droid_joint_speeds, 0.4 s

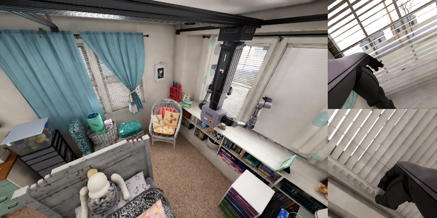R joints 67 24 103 44 -78 91, 642 -299 622, 54 84 0, 84 -54 0, 16, tips 15 32 125, 22 62 125, 5 63 125, -11 40 66, -27 38 60. L joints 136 9 34 5 -108 3, 516 356 826, 42 -15 -89, -90 -12 -41, 96, tips 15 12 123, 26 -105 124, 5 -106 125, -16 -106 122, -40 -102 103. Torso joints 572. Base. Camera -1274 -716 1318, 45 72 -54, 85 -53 0

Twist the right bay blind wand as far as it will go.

[-0.01, -0.18, 0.11, -0.46, -0.11, 0.09, 1.00, 0.010, 0.081, -0.040, -0.003, -0.040, -0.017, 0.000, -0.046, -0.020, 0.000, 0.000, -0.008, 0.000, 0.000, -0.006, 0.00, 0.00, -0.01, 0.00, 0.00, 0.00, 0.00, 0.000, 0.000, 0.000, 0.000, 0.000, 0.000, 0.000, 0.000, 0.000, 0.000, 0.000, 0.000, 0.000, 0.000, 0.000, 0.000, 0.000, 0.000, 0.000]
